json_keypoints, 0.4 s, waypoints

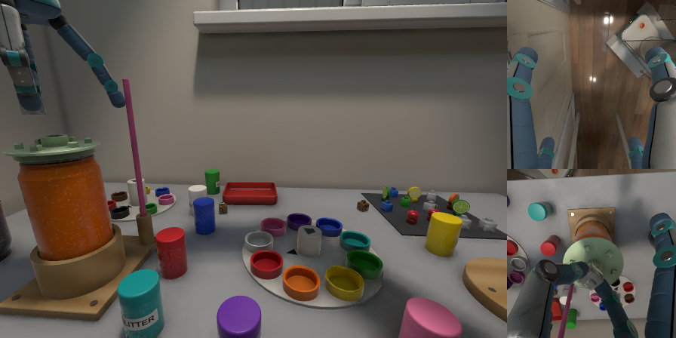R 480 -58 235, 0 0 -100, 100 -7 0, 12, tips 0 -13 122, 76 0 121, 0 12 122, -76 0 121. L 389 267 340, 0 0 -100, 0 -100 0, 126, tips 0 73 123, 73 0 123, 0 -73 123, -73 0 123. Base. Head -42 16. Camera 147 -62 232, 71 -64 -28, -67 -74 0
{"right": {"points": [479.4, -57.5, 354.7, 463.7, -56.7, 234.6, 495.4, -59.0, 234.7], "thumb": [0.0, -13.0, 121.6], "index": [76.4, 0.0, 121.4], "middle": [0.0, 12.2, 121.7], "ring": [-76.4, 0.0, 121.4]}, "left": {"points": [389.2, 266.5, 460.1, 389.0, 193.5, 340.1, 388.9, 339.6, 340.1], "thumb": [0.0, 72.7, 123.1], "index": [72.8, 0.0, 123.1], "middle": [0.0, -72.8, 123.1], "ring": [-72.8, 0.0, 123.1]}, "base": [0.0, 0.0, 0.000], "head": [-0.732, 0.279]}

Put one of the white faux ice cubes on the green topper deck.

{"right": {"points": [496.0, -39.7, 335.5, 486.9, -38.7, 215.4, 507.1, -40.0, 215.6], "thumb": [0.0, 5.8, 109.5], "index": [76.0, 0.0, 121.6], "middle": [0.0, -14.7, 102.7], "ring": [-76.0, 0.0, 121.6]}, "left": {"points": [389.1, 266.3, 460.1, 388.9, 193.2, 340.2, 388.9, 339.3, 340.1]}, "base": [0.1, 0.0, -0.001]}
